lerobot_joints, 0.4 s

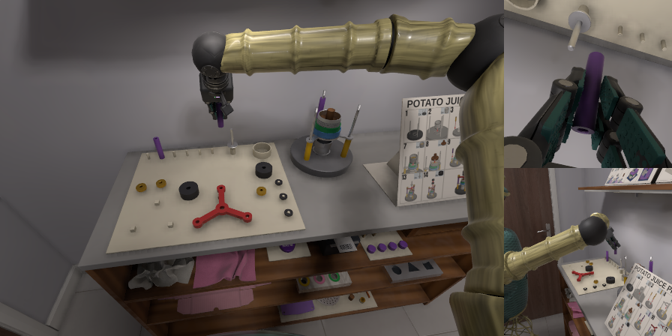R joints 115 25 79 106 -102 -75 79, 783 63 198, 57 5 -82, -8 100 1, 18. Torso joints 509. Base. Head -3 41. Camera 134 -5 525, 75 -4 -66, -5 -100 0
{"j1.pos": 115.3, "j2.pos": 25.1, "j3.pos": 79.4, "j4.pos": 105.5, "j5.pos": -102.1, "j6.pos": -75.3, "j7.pos": 78.8, "grip.pos": 16, "t1.pos": 508.8, "forward.pos": 0.0, "left.pos": 0.0, "turn_left.pos": 0.0, "pan.pos": -2.8, "tilt.pos": 41.2}

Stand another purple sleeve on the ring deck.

{"j1.pos": 118.6, "j2.pos": 35.1, "j3.pos": 80.4, "j4.pos": 110.4, "j5.pos": -98.6, "j6.pos": -76.8, "j7.pos": 72.7, "grip.pos": 7, "t1.pos": 509.7, "forward.pos": 0.0, "left.pos": 0.0, "turn_left.pos": 0.0, "pan.pos": -2.8, "tilt.pos": 41.1}
